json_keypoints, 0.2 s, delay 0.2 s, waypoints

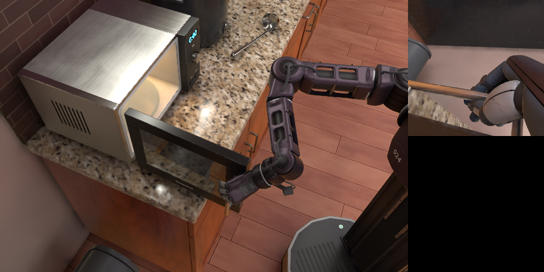R 579 -83 1070, 38 -55 -75, 83 56 1, 0, tips 13 44 100, 18 46 106, 4 31 101, -10 39 102, -24 40 91. Camera 749 381 1976, -14 -59 -80, -97 23 0
{"arm": {"points": [533.7, -16.8, 1159.1, 570.5, -88.4, 1069.5, 587.1, -77.2, 1069.7], "thumb": [12.7, 43.8, 100.3], "index": [17.8, 46.2, 106.0], "middle": [4.2, 31.1, 100.6], "ring": [-10.3, 38.6, 102.5], "little": [-23.7, 39.5, 91.5]}}

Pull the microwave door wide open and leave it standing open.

{"arm": {"points": [547.7, 3.4, 1156.5, 582.2, -69.1, 1066.8, 599.1, -58.4, 1066.9], "thumb": [18.3, 65.3, 86.0], "index": [14.9, 19.8, 92.0], "middle": [4.1, 29.4, 99.6], "ring": [-10.4, 38.8, 102.6], "little": [-23.9, 38.9, 91.3]}}
